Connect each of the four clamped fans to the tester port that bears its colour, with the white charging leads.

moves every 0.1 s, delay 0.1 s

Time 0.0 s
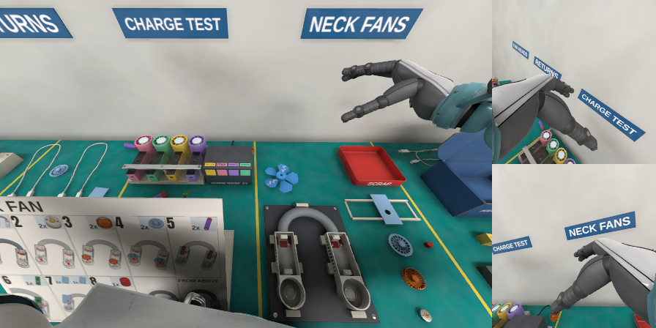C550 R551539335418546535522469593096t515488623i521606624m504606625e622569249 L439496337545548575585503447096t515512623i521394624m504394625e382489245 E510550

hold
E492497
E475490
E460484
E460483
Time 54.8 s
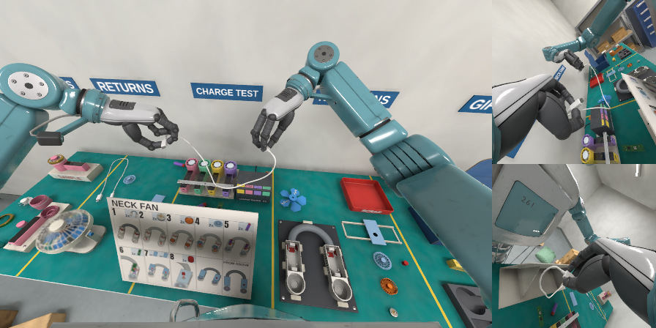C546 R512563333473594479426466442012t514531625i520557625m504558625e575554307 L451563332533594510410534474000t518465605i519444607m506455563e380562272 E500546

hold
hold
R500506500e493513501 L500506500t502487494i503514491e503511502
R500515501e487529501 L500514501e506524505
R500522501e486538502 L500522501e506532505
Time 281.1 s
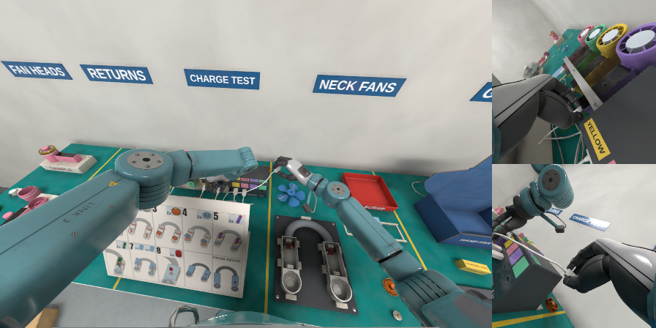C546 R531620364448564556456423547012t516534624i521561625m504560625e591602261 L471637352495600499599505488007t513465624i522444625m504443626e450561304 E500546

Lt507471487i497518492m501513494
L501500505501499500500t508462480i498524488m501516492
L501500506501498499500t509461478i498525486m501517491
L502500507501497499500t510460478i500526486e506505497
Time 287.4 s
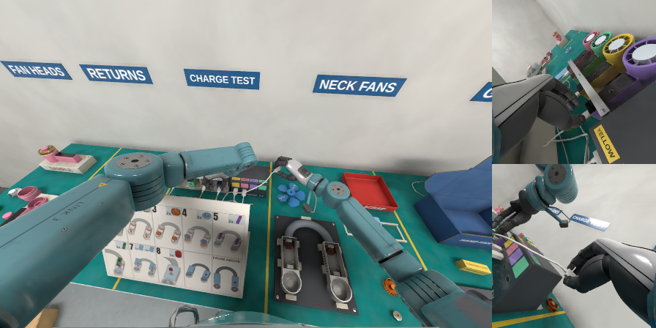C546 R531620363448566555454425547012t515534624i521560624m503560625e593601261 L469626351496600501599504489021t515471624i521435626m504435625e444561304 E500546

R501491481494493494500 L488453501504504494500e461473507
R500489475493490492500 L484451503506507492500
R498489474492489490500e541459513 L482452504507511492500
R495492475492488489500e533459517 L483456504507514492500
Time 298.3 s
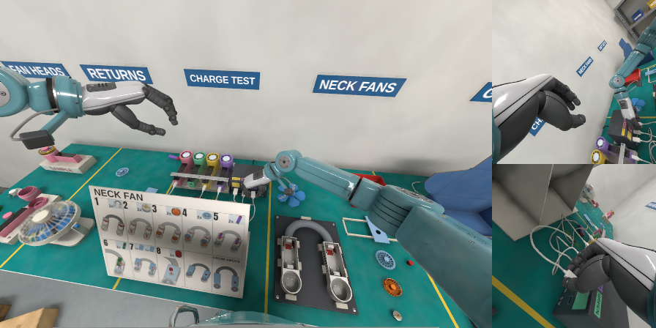C546 R506637345498600505400498505014t515530625i521559626m504559626e581577295 L453550334541587529430550450021t515471624i521435626m504435625e369533257 E500546

Rt502520493i499489495m501494497
Rt504535485i499482491m501489495
Rt505541480i499476488m501486494
Rt505539480i499475487
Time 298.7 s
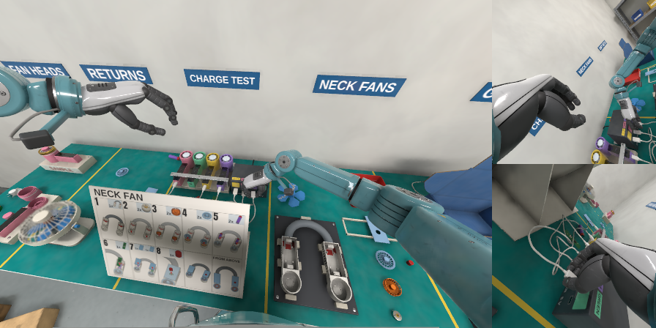C546 R506637345498600505400498505012t515532624i521558625m504559625e581577295 L453550334541587529430550450021t515471624i521435626m504435625e369533257 E500546

hold
hold
R500502501500502499500t505539479i499474486m500486493
R499502503500504499500t505540478i499473486
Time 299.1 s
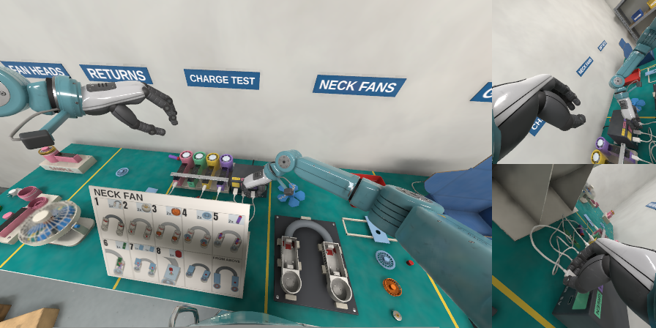C546 R506637345498600505400498505011t516533624i520558625m504558625e581577295 L453550334541587529430550450021t515471624i521435626m504435625e369533257 E500546

R499502504501505500500
R500502506501506500500
R501502507501506499500e501497502
R501502508501505499500
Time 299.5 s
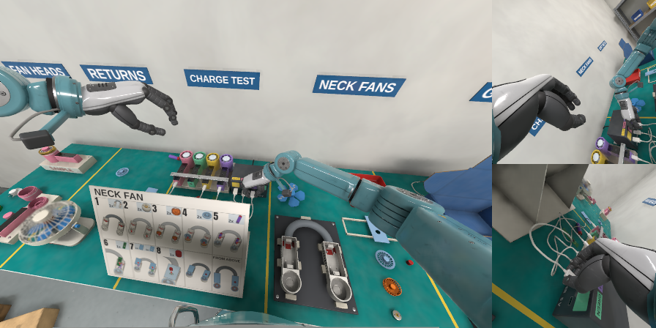C546 R505637346498600506401498512010t517533624i521558625m503558625e581577296 L453550334541586529430550450021t515471624i521435626m504435625e369533257 E500546

hold
hold
hold
hold
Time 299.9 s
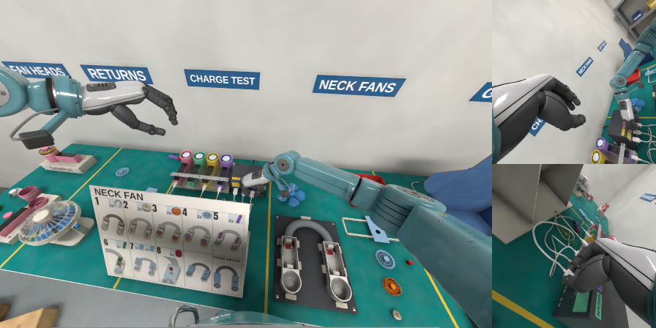C546 R505637347499600506401498514010t518533624i521558625m503557624e581577296 L453549334541586529430550450021t515471624i521435626m504435625e369533257 E500546

hold
hold
R503503507502499499500
R503503508503497498500t502541478i498472485
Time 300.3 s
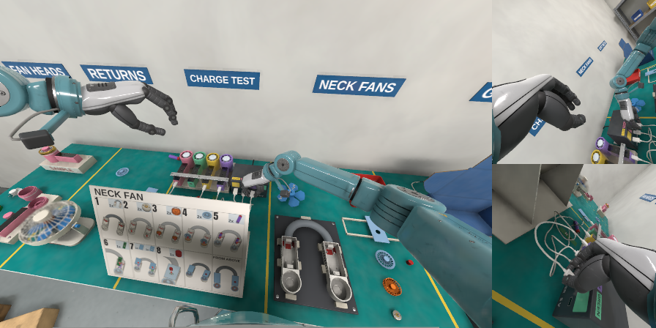C546 R505637347499600507401498513010t518533624i521558625m503557624e581577296 L453549334541586529430550450021t515471624i521435626m504435625e369533258 E500546

R504503508503496498500
R504503508503496498500
hold
R504503508501499499500t500541478
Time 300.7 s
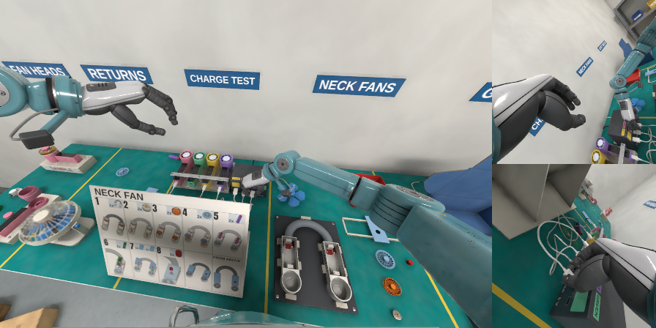C546 R505637347499600509400498507010t519533624i521558625m503556624e581576296 L454549334541586529430550450021t515471624i521435626m504435625e369533258 E500546

R504503508501500499500
Rt502541478
hold
hold
R505503508
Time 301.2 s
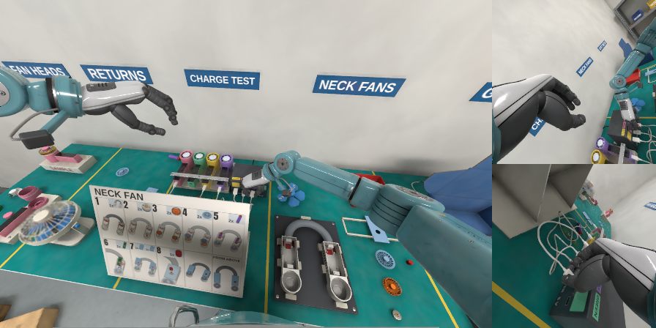C546 R505637347499600510400498507010t520533624i521558625m503556624e581577296 L454549334541586529430550450021t515471624i521435626m504435625e369533258 E500546

R506503509
R507503509
hold
hold
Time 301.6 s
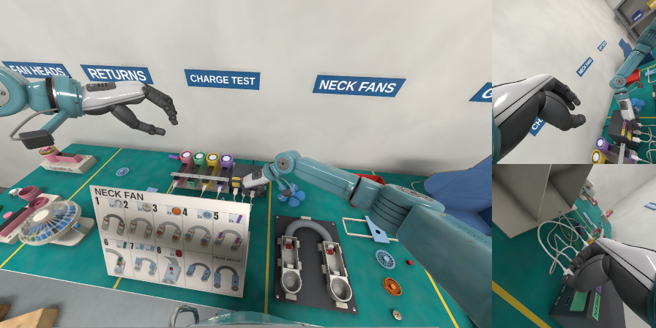C546 R506637347499600510400498506010t519533624i521559625m503557624e581576296 L454549334541586529430550450021t515471624i521435626m504435625e369533257 E500546

hold
hold
R506503508
R506503509
hold
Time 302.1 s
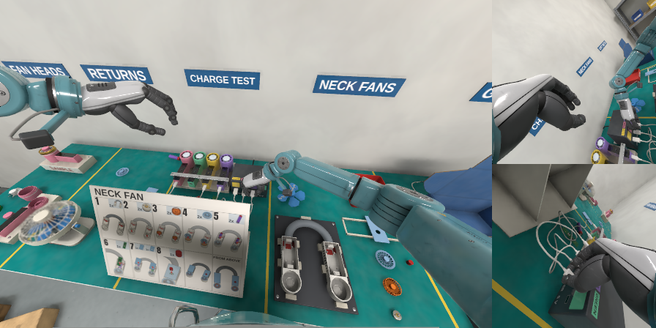C546 R506637348499600510400498506010t519533624i521559625m503557624e581576296 L454549334541586529430550450021t515471624i521435626m504435625e369533258 E500546

hold
R506503509502500498500
R506503509502498497500
R506503508502497497500
R506503508503497497500
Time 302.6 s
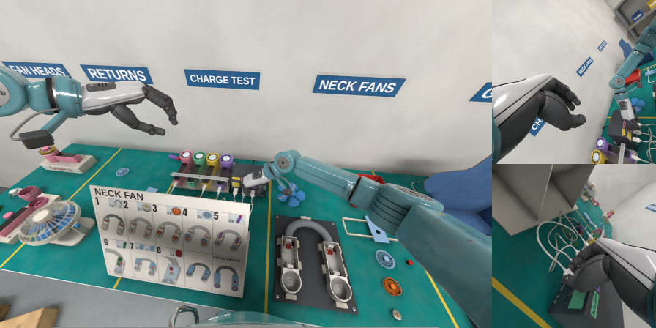C546 R506637348500599511400499503010t519533624i521559625m503557624e580576297 L454549334541586529430550450021t515471624i521435626m504435625e369533258 E500546

R506503508
hold
hold
hold
R504502505500501499500t501535482i498476488m502490495
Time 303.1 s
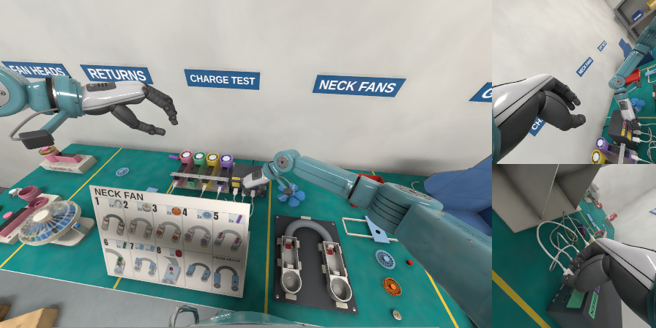C546 R506637348500599513400500500010t519533624i521559625m503557624e580576297 L454549334541586529430550450021t515471624i521435626m504435625e369533257 E500546

R503502502t500530486i499479491m502492496
R501502499500500500500t499527489i498482492m502493497
R499501495t498525490i496483493m501493497
Rt498524491i492486494m500494497
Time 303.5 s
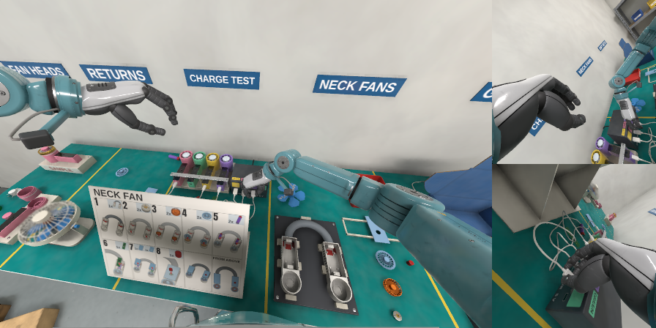C546 R506637347500599513400500500011t518532624i522558625m504558625e581576296 L453550334541587529430550450021t515471624i521435626m504435625e369533257 E500546

Rt500522492i497486494
Rt501521492i498487495m500494497
Rt502521493
Rt502516495i500491497m500496498
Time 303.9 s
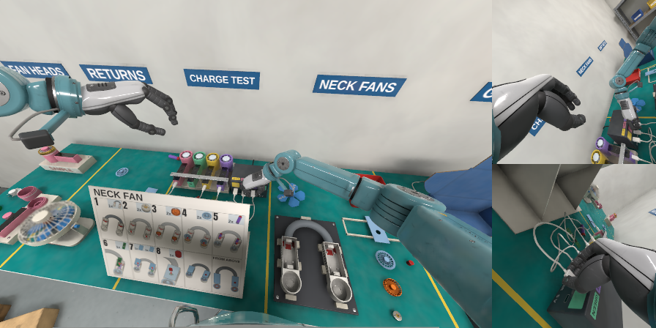C546 R506637346500599513400500500012t517532624i521558625m504558625e581576296 L453550334541587529430550450021t515471624i521435626m504435625e369533257 E500546

R499501498t500505499i500497499m500499500
Rt500499500i499500500m500501500
Ri499501500m500502500
Rt500499500i500502500m500503500
Rt500499499i500503499m500504500
Rt500497500i500505500m500507501
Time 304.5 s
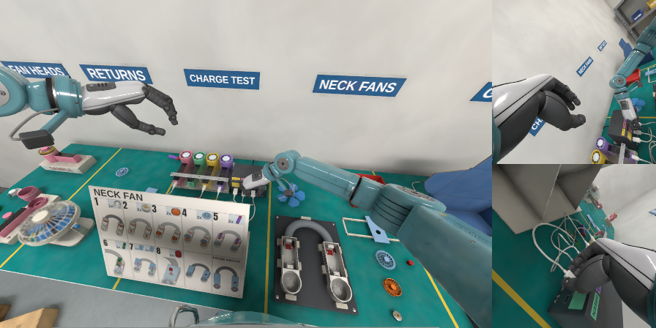C546 R506637346500599513400500500016t517529625i520560625m504558624e581576296 L453550334541587529430550450021t515471624i521435626m504435625e369533257 E500546

Ri500505500m500509501
Rt499499500i501504501m501510502
Ri501502500m501510502
Rt499501500m501510503
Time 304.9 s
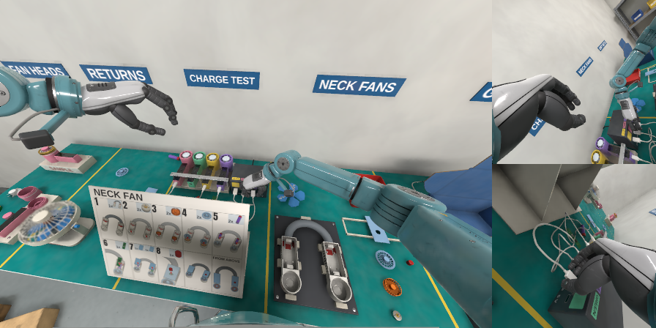C546 R506637346500599513400500500022t516528624i521566625m505563624e581576296 L453550334541587529430550450021t515471624i521435626m504435625e369533257 E500546

Rm500510503
Rm500511504
Rm500511504
Rm500512504
hold
R497503500500501499500m499512504
R498503500499503499500m499513504
R498504501499503499500
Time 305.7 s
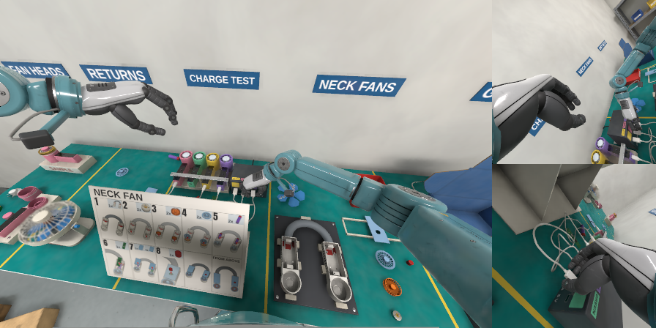C546 R506637346500599513400500501022t515528624i521566625m505563624e582576296 L453550334541587529430550450021t515471624i521435626m504435625e369533257 E500546

R498505501499503499500m499514504
hold
hold
Rt500503500i500498500m499506503
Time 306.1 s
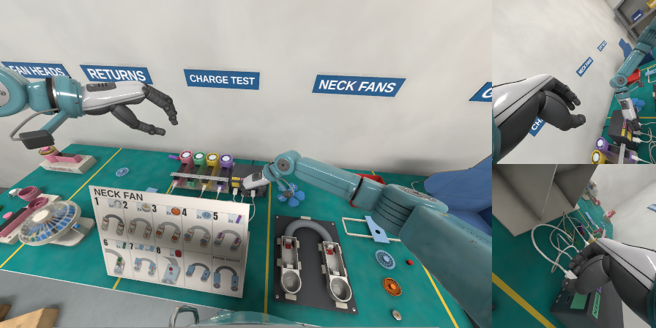C546 R506637346501599512400500505023t515528624i521566625m505564624e582576296 L453550334541587529430550450021t515471624i521435626m504435625e369533257 E500546

Rt500506500i500496500m499499502
Ri500496500m500498501
Rt500505500i500496500m500497501
Rt499500500i500496500m500502501
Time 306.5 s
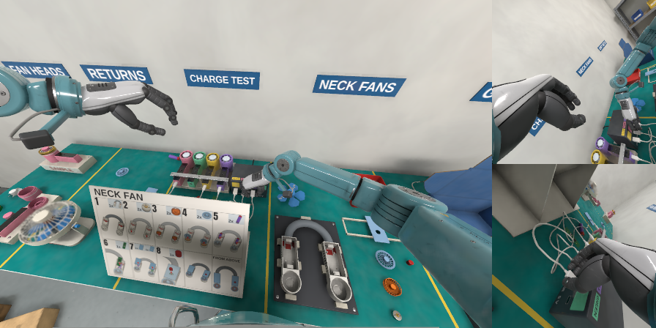C546 R505637346501599512400500505015t516531625i521562625m504559624e582576296 L453550334541586529430550450021t515471624i521435626m504435625e369533257 E500546

Ri500496500
Rt499504499i500499500m500501501
Rt501518494i500493497m500497499
Rt503532487i499484493m500492497
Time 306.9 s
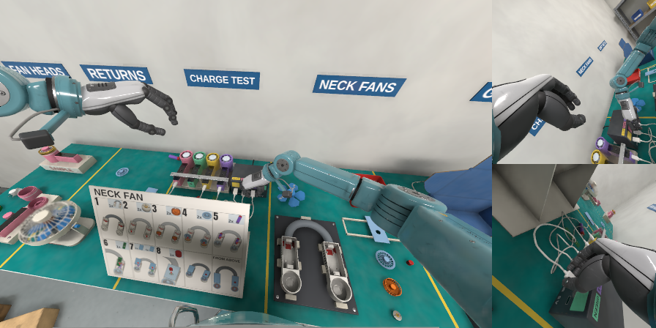C546 R505637346501599512400500505013t516531625i521560625m504559624e581576296 L453550334541586529430550450021t515471624i521435626m504435625e369533257 E500546

Rt504540480i499477489m500489495
Rt504538481
Rt504537482
Rm501489495
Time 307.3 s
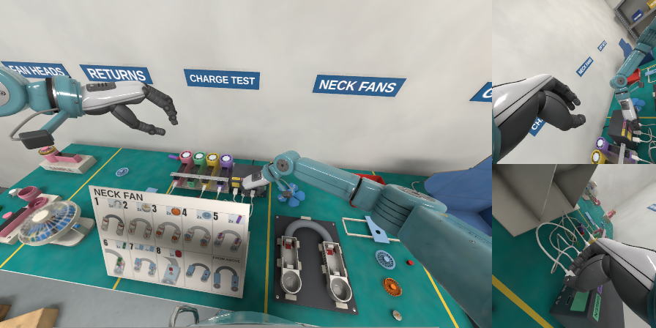C546 R505637346501599512400500504010t516534624i516560624m503558624e581576296 L453550334541586529430550450021t515471624i521435626m504435625e369533257 E500546

hold
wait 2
R502503504
R502503506
R502504508t503536482i503477489
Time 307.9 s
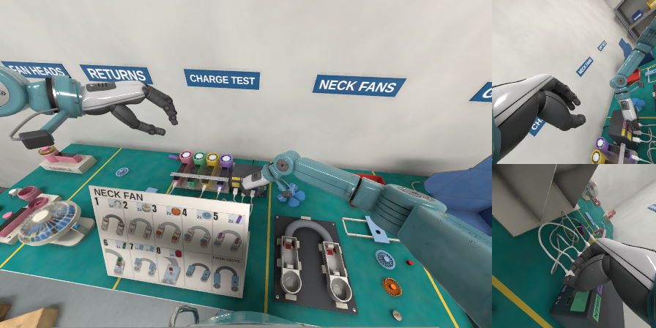C546 R505637346501599511400500504010t516534624i516560624m504558624e581576296 L453549334541586529430550450021t515471624i521435626m504435625e369533257 E500546

R503504509
hold
Rt500537481i496479490
Ri494480491
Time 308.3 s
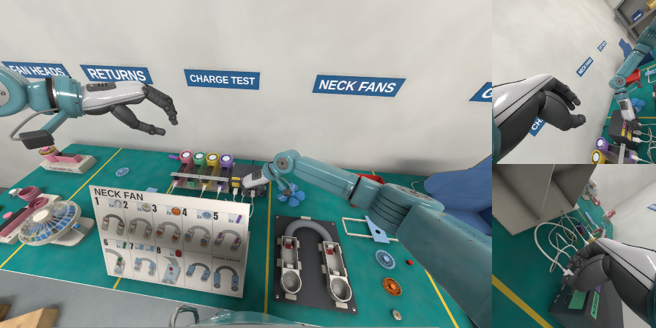C546 R506637347501599511400500504010t519533624i527558624m504558624e580576296 L453549334541586529430550450021t515471624i521435626m504435625e369533257 E500546

hold
Rt502537481i493480491m501488495
hold
hold
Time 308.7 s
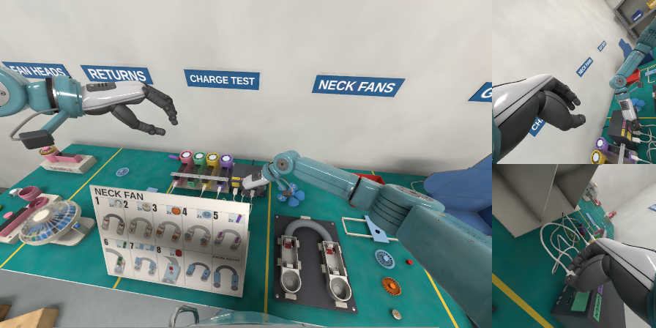C546 R505637346501599511400500503009t514535624i521558624m503559624e581577297 L453549334541586529430550450021t515471624i521435626m504435625e369533258 E500546

R504503509
R505502507i498478490
R505503507
R505503507
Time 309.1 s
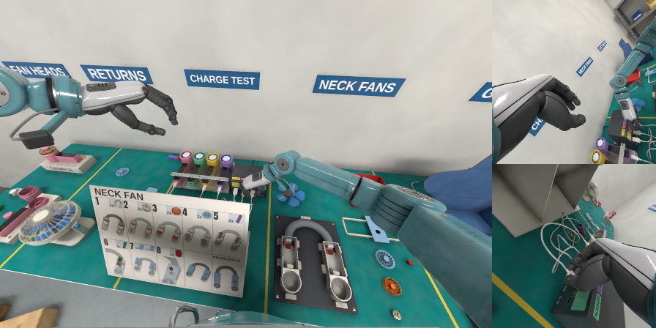C546 R506637346501599511400500503009t515536624i522558625m504560625e582576296 L454550334541586529430550450021t515471624i521435626m504435625e369533257 E500546

hold
hold
R505502506501499499500t505534483i498478490
R505502506501496499500t504531486i498480491m501487495
R505502506501495499500t504529487i499481492m501488495
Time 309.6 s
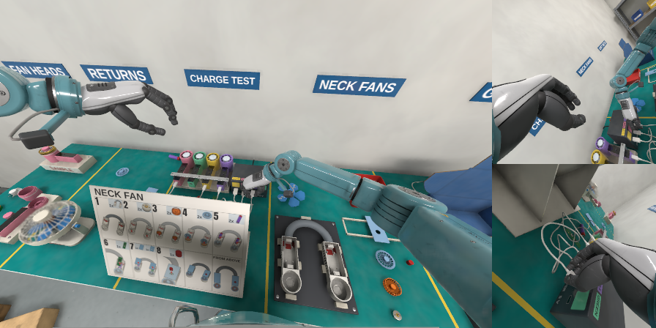C546 R506637345500599511400500501009t514536623i520559625m504560625e582577296 L454549334541586529430550450021t515471624i521435626m504435625e369533257 E500546

R506502507501496499500t504527489i500482493
R504502504t503526489i495484493m500488495
Ri495484494
Rt502524490
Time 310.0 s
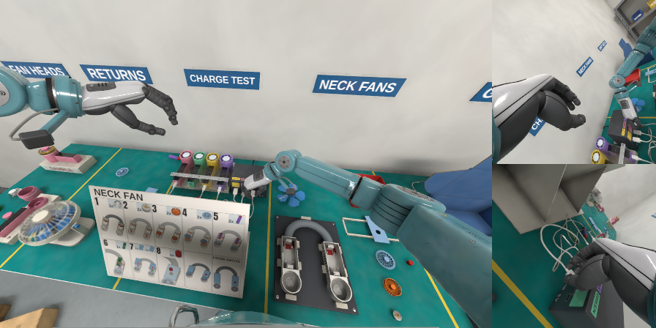C546 R507637346499599512400500495009t515537624i523559625m504561626e581576296 L454550334541586529430550450021t515471624i521435626m504435625e369533257 E500546

hold
hold
R502501503t503523491i499485494m501489496
R501501501t503516494i499490496m501493497
R501501500500501499500t502503498i499499498m501499498
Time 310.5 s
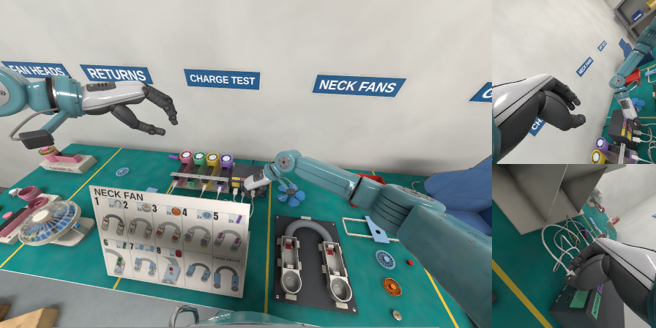C546 R507637345500599512400500496009t514536624i522559625m503561626e581576296 L454550334541586529430550450021t515471624i521435626m504435625e369533257 E500546

Rt501493500i499506500m501504499
R502501500t501491500i499507500m501505499
R502500500t501491501i500507501m501504500
R501497499t500495500i500506500m501503500
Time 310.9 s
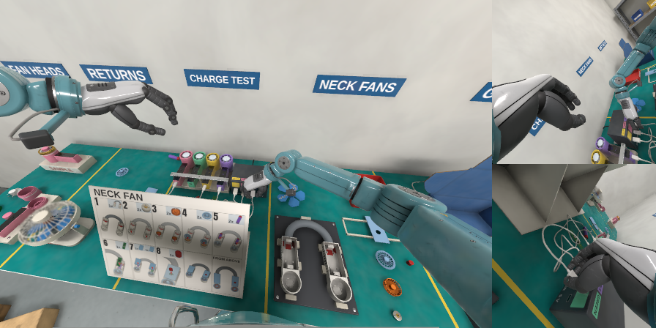C546 R507637345500599512400501496020t515530624i521564625m504565625e582576296 L453550334541586529430550450021t515471624i521435626m504435625e369533257 E500546

R500493498t500499500i500504500
R500487498i499500500
R501480498i500498500m499499500e508489504
R503468497
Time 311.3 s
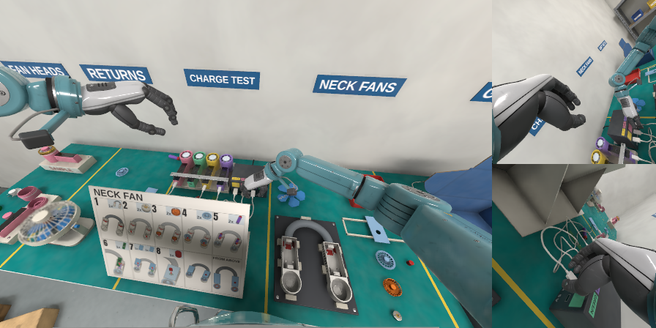C546 R507633344501599512400501496026t515527624i521568625m505567625e584574296 L453550334541586529430550450021t515471624i521435626m504435625e369533257 E500546

R505458495500501501500
R511452495499503503500
R518451496499505505500
R522451497499507506500
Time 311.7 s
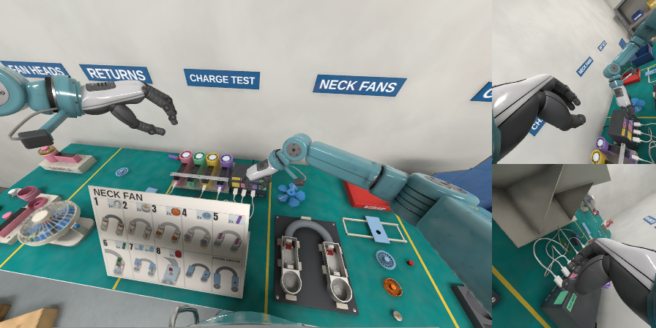C546 R511615342498599512400498499024t515527624i521566625m504566625e593566296 L454549334541586529430550450021t515471624i521435626m504435625e369533257 E500546

R524452496499508507500e530481489
R525453496499509508500e531482486
R526453495499510509500e531484483
R526453494500511511500e531486479
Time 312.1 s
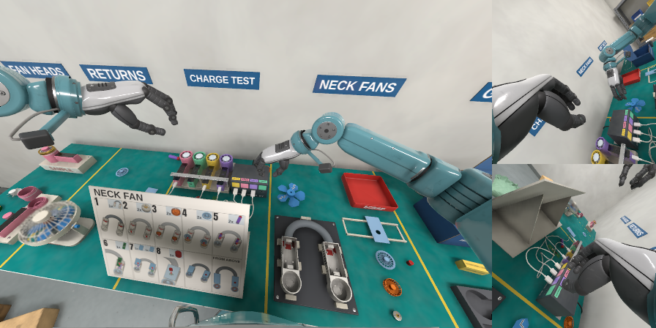C546 R522592340487599512402486514024t515527624i521566625m504566625e607559290 L453550334541586529430550450021t515471624i521435626m504435625e369533257 E500546

R526453494501512512500
R526455493501513512500
R525456492501513512500
R525456492502513512500
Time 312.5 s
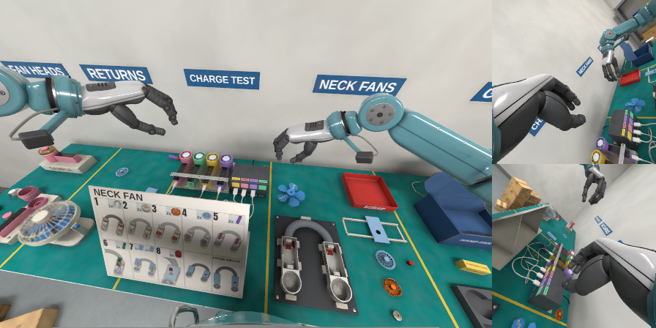C546 R533572338473595517410469531024t515527624i521566625m504566625e619553279 L453550334541586529430550450021t515471624i521435626m504435625e369533257 E500546

R525456493502513512500
R523460493502513512500
R519465494501511511500
R514474496501508508500
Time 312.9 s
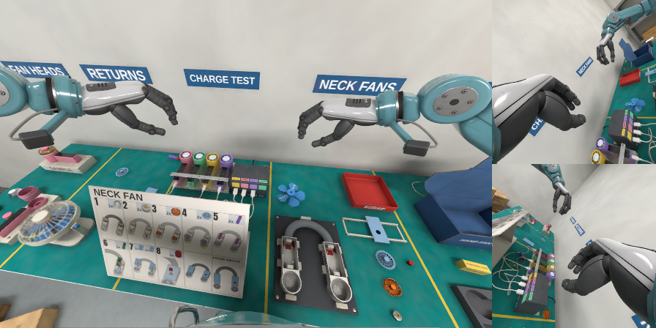C546 R541556335462589525423455544024t515527624i521566625m504566625e628548267 L453550334541586529430550450021t515471624i521435626m504435625e369533257 E500546

R510482497500505505500
R505492499500503502500
R502497500
hold
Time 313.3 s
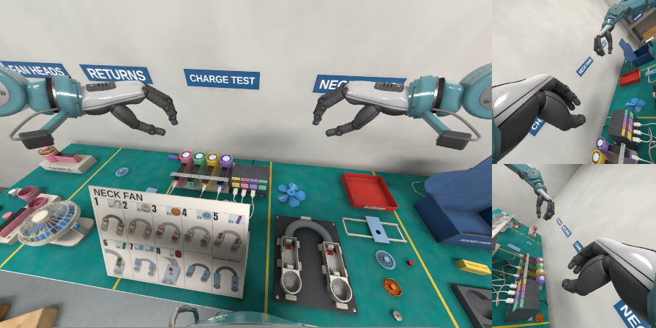C546 R544550335459587528429450549024t515527624i521566625m504566625e630546263 L453550334541587529430550450021t515471624i521435626m504435625e369533257 E500546

hold
hold
B499498501
B497494502
B495489503
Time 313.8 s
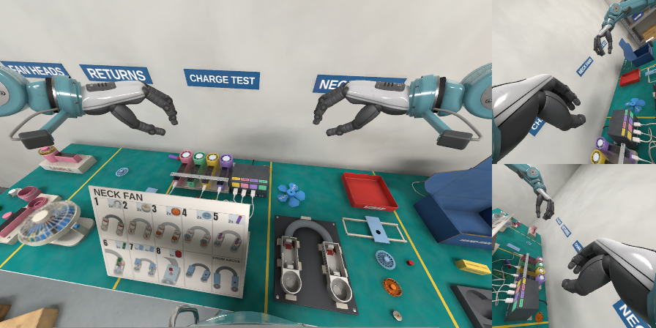C546 R545549334459587528429450549024t515527624i521566625m504566625e631546263 L454550334541586529430550450021t515471624i521435626m504435625e370533256 E500546

B493485505
B491480507
B489476508
B487472509
